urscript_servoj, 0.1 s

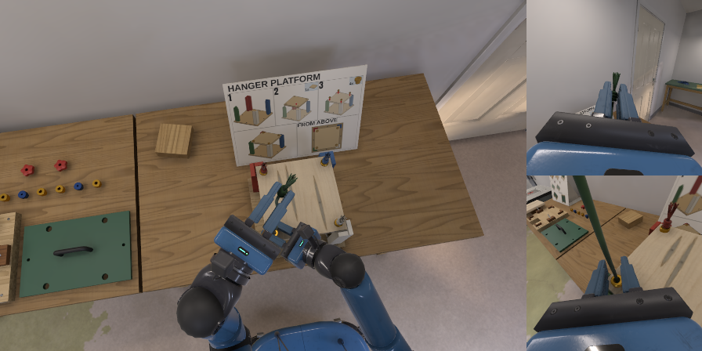R joints -26 9 118 21 -67 161, 550 92 1059, 61 66 -44, 74 -68 0, 25. L joints 4 32 140 50 -75 164, 541 81 1405, 70 -69 17, -67 -72 -17, 15. Torso joints 682. Base. Camera 390 133 1940, 33 -5 -94, -17 -99 -1
servoj([-0.4499, 0.1638, 2.0604, 0.3649, -1.1644, 2.8152]) # right
rq_move(187) # right
servoj([0.0638, 0.5583, 2.4398, 0.8673, -1.3022, 2.8572]) # left
rq_move(216) # left
set_torso([0.682])
set_base([0.000, 0.000, 0.0000])

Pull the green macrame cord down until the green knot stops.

rq_move(225) # left
